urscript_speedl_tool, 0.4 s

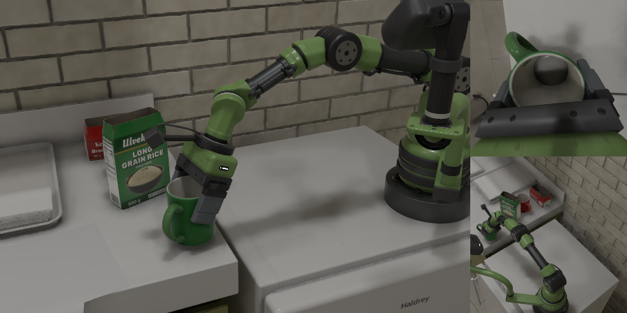R -80 449 727, -37 90 -22, -52 0 85, 78. Camera 518, -1 44 90, 100 1 0

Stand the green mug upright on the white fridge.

speedl(in_tool([-0.020, 0.015, -0.048, 0.00, 0.00, 0.00]), a=5)
rq_move(69)
